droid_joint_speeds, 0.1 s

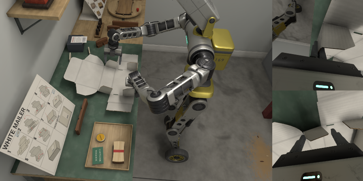R joints 57 14 -49 70 50 -99 129, 544 -98 72, 6 9 -99, -100 1 -6, 87. L joints 87 46 -113 113 91 -42 150, 380 87 49, 0 -46 -89, 100 -1 1, 3. Torso joints 473. Base. Camera 352 977 1082, 1 -64 -77, -100 -6 4

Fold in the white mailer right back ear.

[-0.09, 0.11, 0.07, 0.42, 0.08, -0.26, 0.22, 0.21, 0.00, 0.00, 0.00, 0.00, 0.00, 0.00, 0.00, 1.00, 0.000, 0.000, 0.000, 0.00]
